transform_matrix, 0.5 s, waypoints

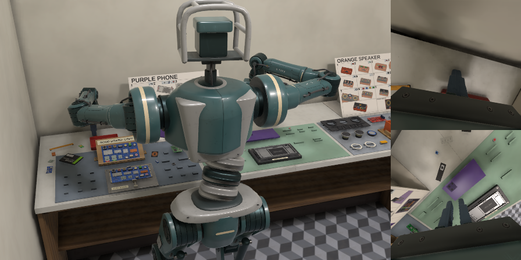R 401 -329 160, 1 1 -100, -49 -87 -1, 15. L 620 363 11, 16 0 -99, 4 -100 1, 0. Base. Camera -1133 382 953, 84 -24 -48, -27 -96 1
right matrix: 0.869 -0.494 0.008 0.401 -0.494 -0.869 0.007 -0.329 0.004 -0.010 -1.000 0.160; gripper: 0.015
left matrix: 0.986 0.039 0.163 0.620 0.039 -0.999 0.001 0.363 0.163 0.005 -0.987 0.011; gripper: 0.000
base: 0.000 0.000 0.000

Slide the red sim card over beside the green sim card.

right matrix: 0.869 -0.494 0.008 0.401 -0.494 -0.869 0.006 -0.329 0.004 -0.009 -1.000 0.160
left matrix: 0.920 0.364 0.148 0.617 0.359 -0.932 0.059 0.391 0.160 -0.001 -0.987 0.007
